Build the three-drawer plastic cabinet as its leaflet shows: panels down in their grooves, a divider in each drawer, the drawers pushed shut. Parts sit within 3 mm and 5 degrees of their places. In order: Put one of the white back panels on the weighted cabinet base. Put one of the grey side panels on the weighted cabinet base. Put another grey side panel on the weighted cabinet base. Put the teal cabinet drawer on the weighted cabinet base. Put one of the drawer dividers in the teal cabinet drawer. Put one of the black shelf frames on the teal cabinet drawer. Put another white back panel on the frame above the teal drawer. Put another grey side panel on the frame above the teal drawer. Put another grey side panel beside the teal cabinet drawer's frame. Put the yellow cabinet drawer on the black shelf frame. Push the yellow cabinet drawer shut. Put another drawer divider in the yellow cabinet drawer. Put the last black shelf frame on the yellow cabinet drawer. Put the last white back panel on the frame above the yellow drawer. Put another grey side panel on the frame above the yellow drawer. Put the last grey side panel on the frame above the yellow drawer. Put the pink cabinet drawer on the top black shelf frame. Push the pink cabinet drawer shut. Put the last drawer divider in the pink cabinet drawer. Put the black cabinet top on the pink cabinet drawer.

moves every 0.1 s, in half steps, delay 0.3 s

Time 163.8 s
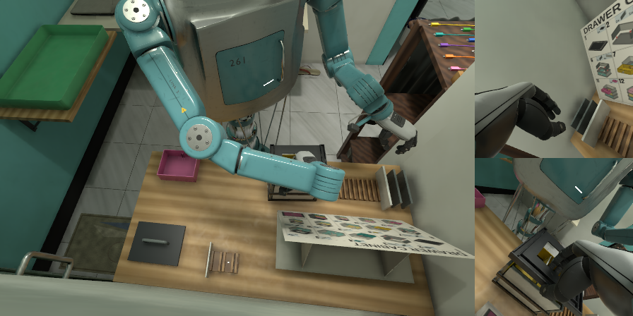C561 R537674328500600499504501600032t515522624i521568625m504568625e475617327 L608667346524597492416525548016t515469624i521438625m504438625e579655429

R501512502
R500512500
R500510500501498502500e508494503
R500510500e510492502
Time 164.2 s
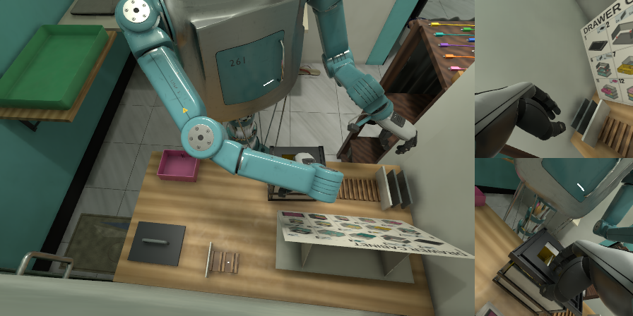C561 R536677328500600500504500600032t515522624i521568625m504568625e475618327 L608667346524597492416525548016t515469624i521438625m504438625e579655429

R503510501e508494503
R501512502e504500503
R500510500e503498501
R500510500e503498501
